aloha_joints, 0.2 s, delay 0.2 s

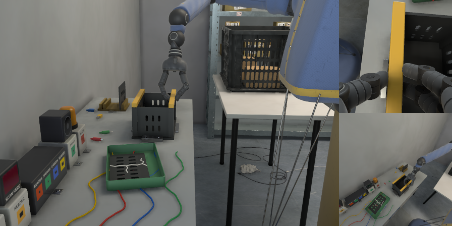R joints 100 43 -113 123 -48 3 162, 619 -60 149, -1 43 -91, 99 10 4, 14, tips 0 -19 175, 15 18 177, -15 17 177. Torso joints 816. Base. Camera 410 1340 516, 15 -94 -30, -99 -16 0
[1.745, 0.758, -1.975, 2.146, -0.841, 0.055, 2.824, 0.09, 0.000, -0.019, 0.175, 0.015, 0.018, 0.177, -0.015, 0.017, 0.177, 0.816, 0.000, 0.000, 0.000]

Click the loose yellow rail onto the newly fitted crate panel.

[1.752, 0.758, -1.965, 2.153, -0.856, 0.060, 2.837, 0.00, 0.000, 0.010, 0.160, 0.015, -0.004, 0.167, -0.015, -0.007, 0.167, 0.814, 0.000, 0.000, 0.000]
